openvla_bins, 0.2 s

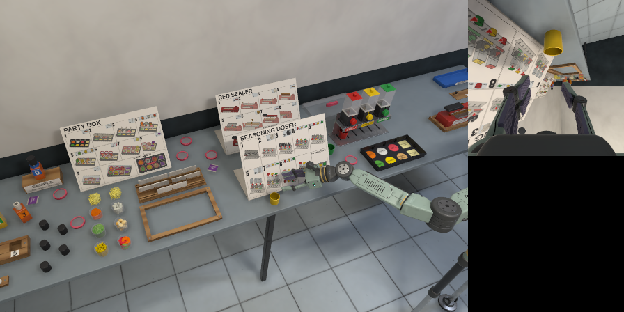R 221 109 1558, -88 20 43, -17 71 -68, 58. Base. Camera 2107, 0 -69 -72

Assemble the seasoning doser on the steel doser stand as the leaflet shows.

121 143 133 128 128 128 124 128 128 128
